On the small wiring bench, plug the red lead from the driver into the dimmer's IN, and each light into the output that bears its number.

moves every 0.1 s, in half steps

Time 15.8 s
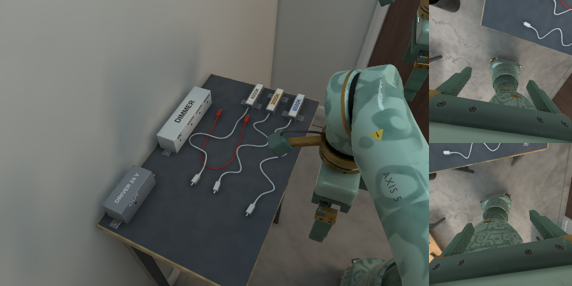C550 R583601369500600499539501592110e618570428 L534613310499600501538499593110e545565239

hold
R502500499 B501501500
L502500499 B504505499
B507510499
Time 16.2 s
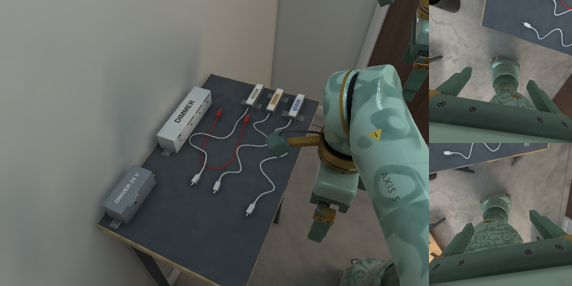C550 R582601369500600499539501592110e617570428 L533613310499600501538500593110e544566239

B511514498
B515518497
B518523497
B521526496
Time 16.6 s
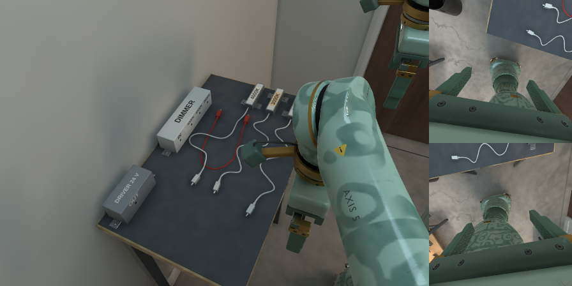C550 R573601364500600499539501592110e610570423 L523613306499600501538500592110e535566235

B523529496
B525531496
B526533496
L500498500 B527534495
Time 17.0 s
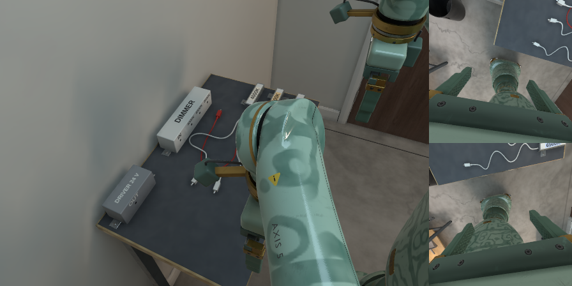C550 R558601357500600499541501591110e596570416 L508613299500600501540499592110e519566228

B528535495
B528534495
B526533495
B524531496
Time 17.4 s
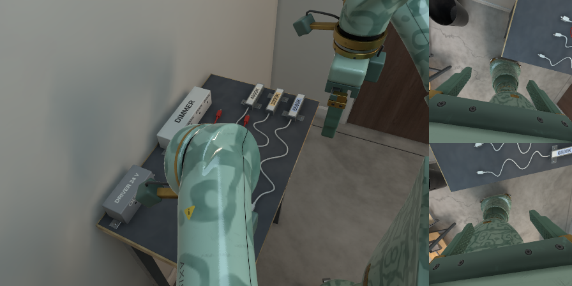C550 R543601349500600499542501591110e582570408 L491613292500600501541499591110e502565221

B523529496
B521526496
B518523497
B515518498
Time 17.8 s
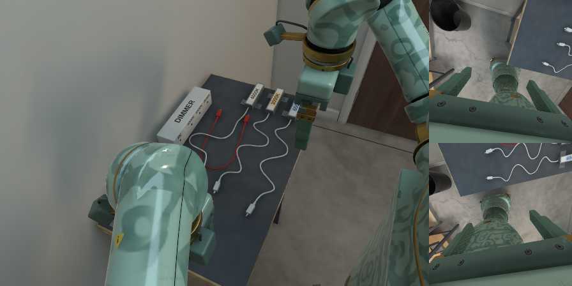C550 R531601343500600499543501590110e570570401 L479613287500600501542499591110e488565216

B511514498
R504498502 B507509498
B503505499
hold
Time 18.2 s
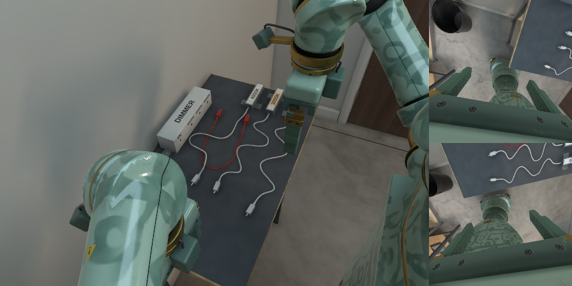C550 R528601342500600499543501590110e566570399 L476613286500600501542499591110e483565214

hold
hold
hold
R498500501493506498460
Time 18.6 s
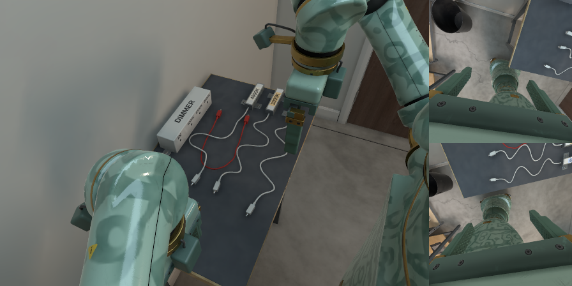C550 R528601342500600499544501590107e566570399 L476613286500600501542499591110e483565214

R498500504486516495460
R496502511474532492460
R489502519461544489461
R482502526451556485500
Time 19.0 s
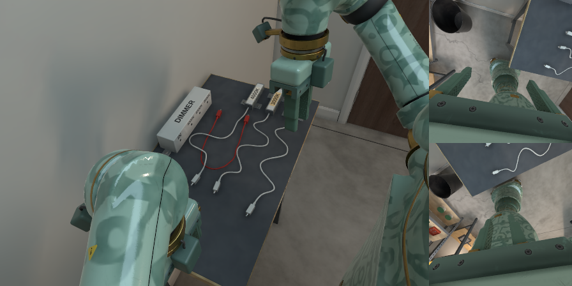C550 R526601345504597476566516574031e567578404 L476613286500600501542499591110e483565214

R479502531445564481500
R474502535445568477500
R472500536445568474500
R471498538444566470500
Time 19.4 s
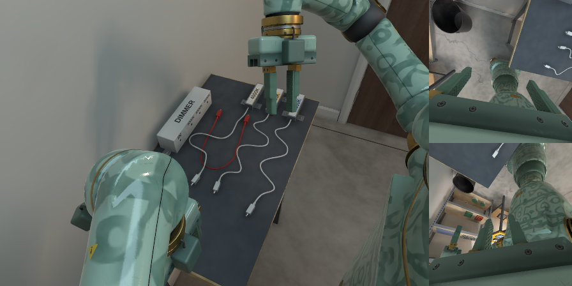C550 R520602353498578438595522524031e575595413 L476613286500600501542499591110e483565214

R469496539444564467500
R466496541445562464500
R464498542445560461500
R464498542444558457500e547536509
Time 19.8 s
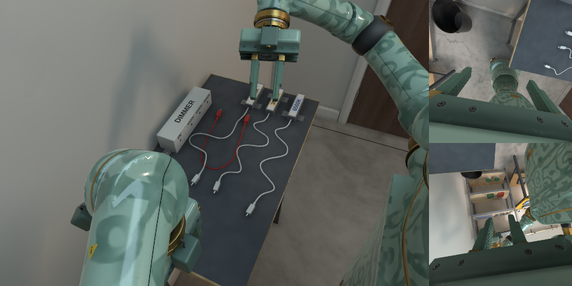C550 R513602362482550416597494475031e585607417 L476613286500600501542499591110e483565214

R466498544443556455500e548528506
R464498545442554454500
R464500548441552452500
R464502548439548451500
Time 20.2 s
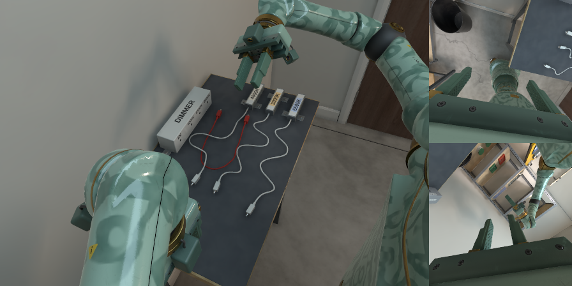C550 R505602372459522411571447454031e594613418 L476613286500600501542499591110e483565214

R465504547439546451500
R467506548437544450500
R466510551435542451500
R467512553433540453500
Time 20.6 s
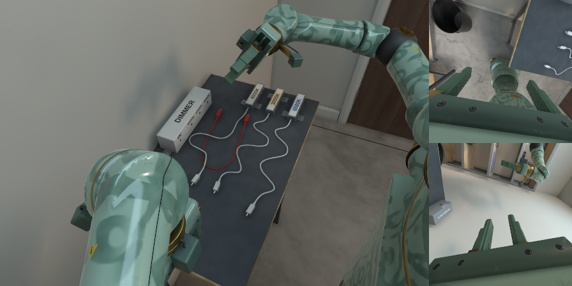C550 R497604383436501423532409473031e602616418 L476613286500600501542499591110e483565214

R469516552432538454500
R470518553430538455500
R470522553430536455500
R473524553429536456500
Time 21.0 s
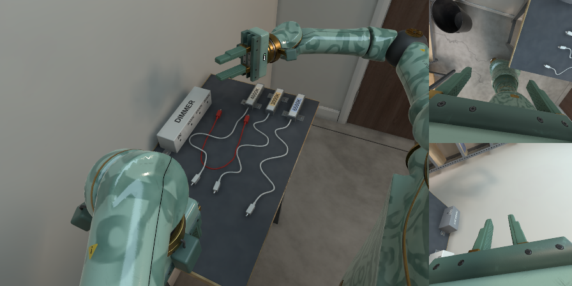C550 R491608395417491445498402519031e608617417 L476613286500600501542499591110e483565214

R476528554427536458500
R479534554426536459500
R480536553425536462500
R482540552425538464500
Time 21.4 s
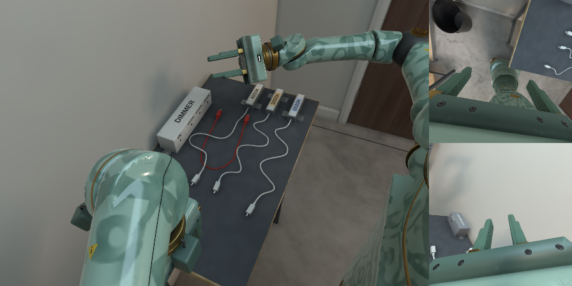C550 R487616406403495474485430570031e612617416 L476613286500600501542499591110e483565214

R485542552423538466500
R486546551424538467500
R489548549423540468500
R491554544424540470500
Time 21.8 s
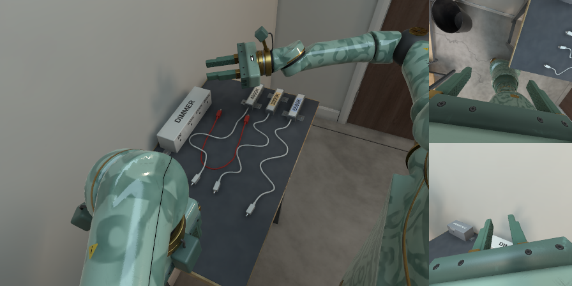C550 R484626417401511502500482598031e611616417 L476613286500600501542499591110e483565214

R493556543424542470500
R497560542424544470500
R502562539427546470500
R505564536430550468500
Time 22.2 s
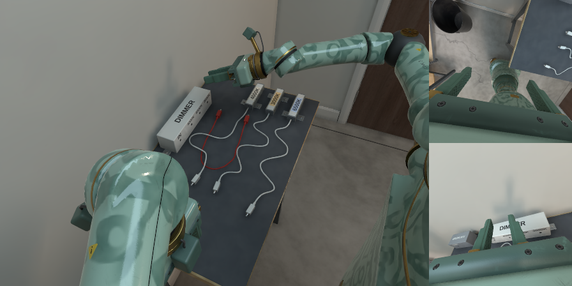C550 R484639426410538520533532589031e607617417 L476613286500600501542499591110e483565214

R509564531433554466500
R512566529438558465500
R514570525442560461500
R514572522447562457500
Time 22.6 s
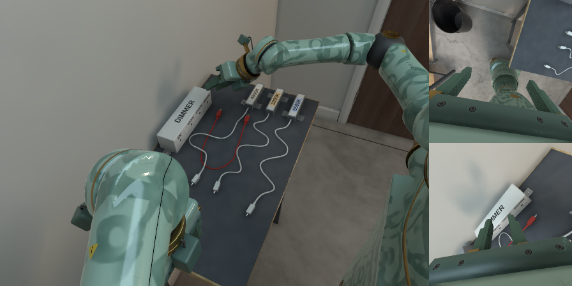C550 R487654431436571529574549546031e596618418 L476613286500600501542499591110e483565214

R515572519455566454500
R515568516465568448500
R514566515474568447500
R511558511485562448500
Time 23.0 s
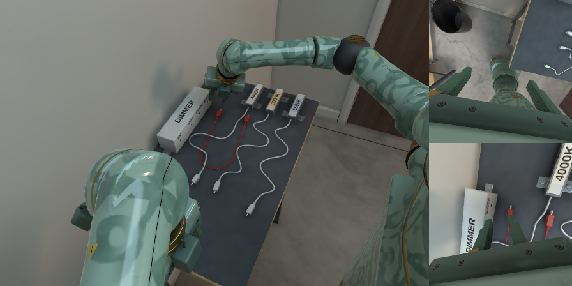C550 R489669434481593530597522493031e575618415 L476613286500600501542499591110e483565214

R507546510496554452500
R505528506503538465500
R504516505506524478500
hold
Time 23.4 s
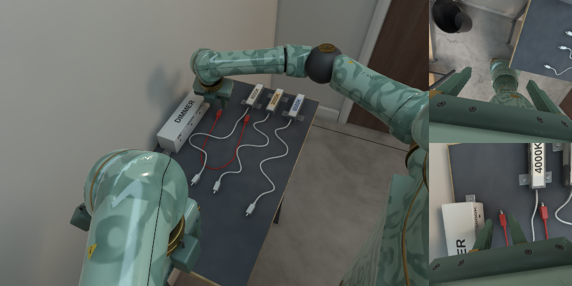C550 R490674436510594532595500469031e557618408 L476613286500600501542499591110e483565214

hold
R501500502
R500500500500500500500
hold
hold
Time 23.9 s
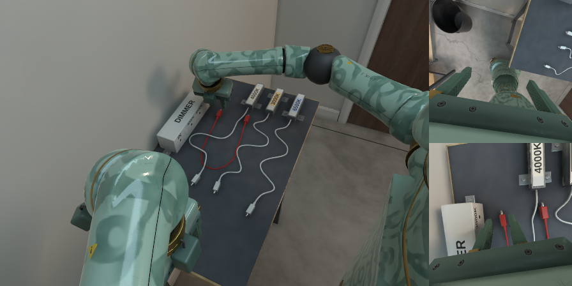C550 R490674436511594532595500468031e556618407 L476613286500600501542499591110e483565214

R502512499500502500500
R502526496
R502536493
R500540493500502500500
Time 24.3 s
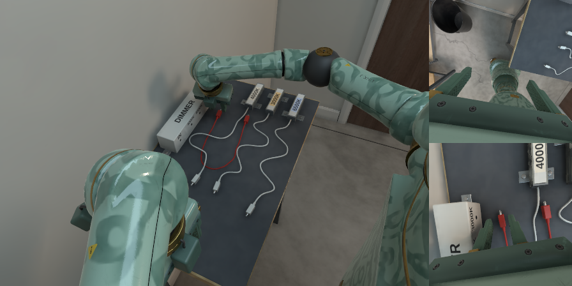C550 R490679435511594532595500468031e556620407 L476613286500600501542499591110e483565214

R502532496
R500520497
hold
R500502500
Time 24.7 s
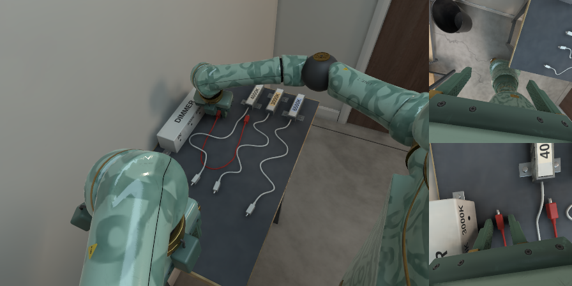C550 R490684434512594532594500467031e555623406 L476613286500600501542499591110e483565214

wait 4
R502498499
R502496499
hold
hold
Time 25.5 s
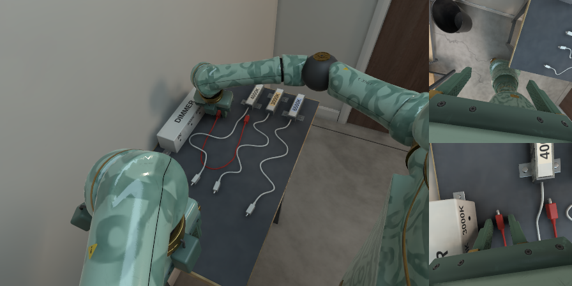C550 R491684435511594532594500467031e555623406 L476613286500600501542499591110e483565214

hold
R502500499500500500469
hold
hold
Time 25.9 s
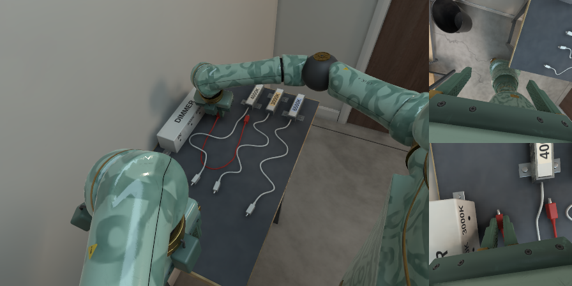C550 R491684434511594532594500467012e555623406 L476613286500600501542499591110e483565214

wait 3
R500488500
R500474500500498500500
R499448496500496500500
R497426492502492499500
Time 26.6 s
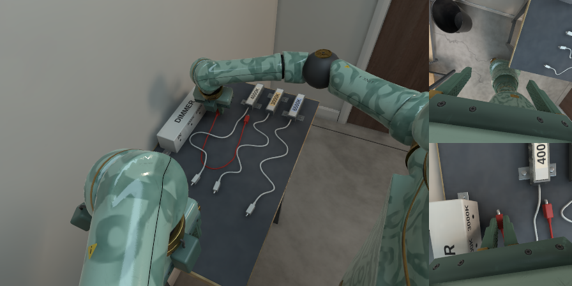C550 R490679434511594532595500468012e556620407 L476613286500600501542499591110e483565214

R490406487502488499500
R483396478500484500500
R470398465500476500500
R461408449500466500500
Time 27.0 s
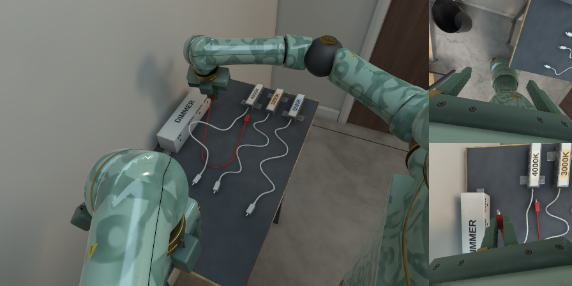C550 R486658430507594534598500480012e555611407 L476613286500600501542499591110e483565214

R454430430502456499500
R451450417502448499500
R451470409500442500500
R454488404500440500500
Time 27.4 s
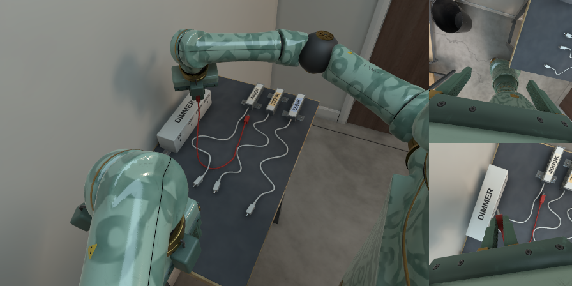C550 R476647413494594534599500517012e550607403 L476613286500600501542499591110e483565214

R456502400500440500500
R459510398500442500500
R464520394500448500500
R470530392500452500500
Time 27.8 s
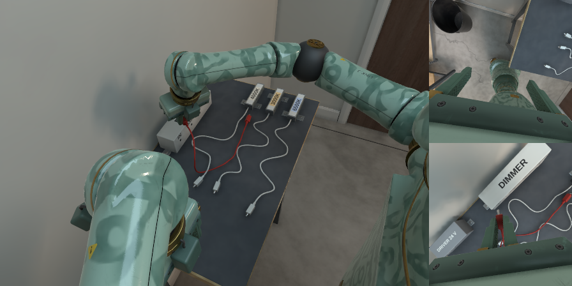C550 R467649392481594529583499556012e544610399 L476613286500600501542499591110e483565214

R474536394498456501500
R478544396498460501500
R481552399500464500500
R479556403500468500500
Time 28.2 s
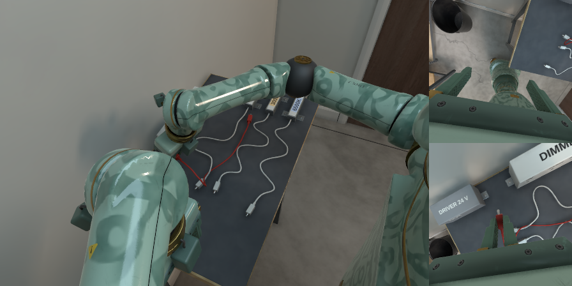C550 R461658369473594522562499578012e538617393 L476613286500600501542499591110e483565214

R473562412500472500500
R468564426500474500500
R467560447498480501500
R467550467498486501500
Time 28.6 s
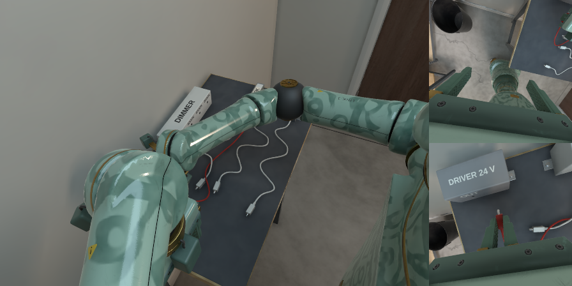C550 R455671353470594516547499589012e532625383 L476613286500600501542499591110e483565214

R475536484498492501500
R485520494501496502500
R494508499
R498502501
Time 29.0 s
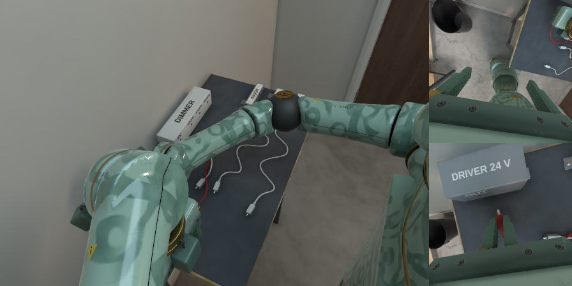C550 R451677351469594515543499590012e530629379 L476613286500600501542499591110e483565214

hold
hold
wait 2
R495498494
R488498484
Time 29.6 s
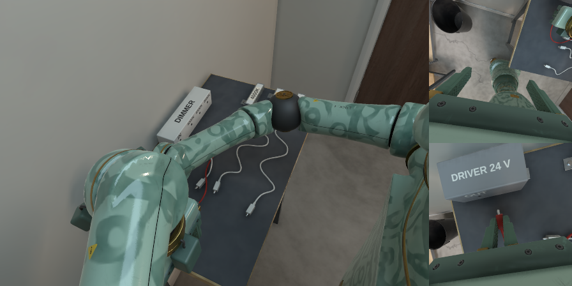C550 R451677351469594515543499590012e530629379 L476613286500600501542499591110e483565214

R482498476498500501500
R477500477
R472500486
R469500496
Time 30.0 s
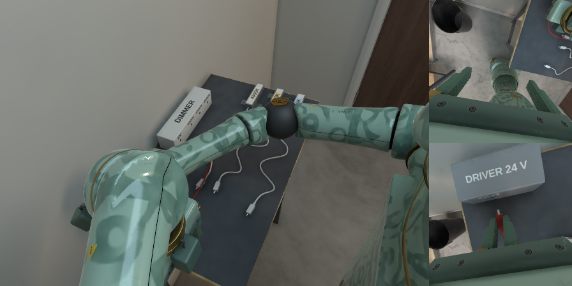C550 R446677347469594515543500590012e526628372 L476613286500600501542499591110e483565214

R466498506
R469498512
R470498513
R474498512
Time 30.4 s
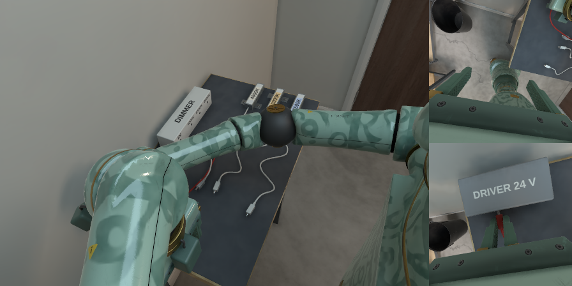C550 R439678349470594514543500590012e523627366 L476613286500600501542499591110e483565214

R480496510
R483496508
hold
R486496508
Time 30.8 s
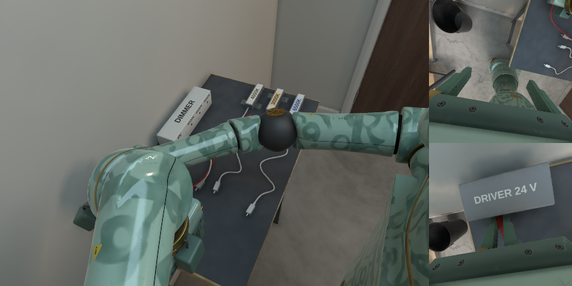C550 R438678349471595514543500590012e522626363 L477613285499600501542499591110e483565214

hold
hold
hold
R495496504
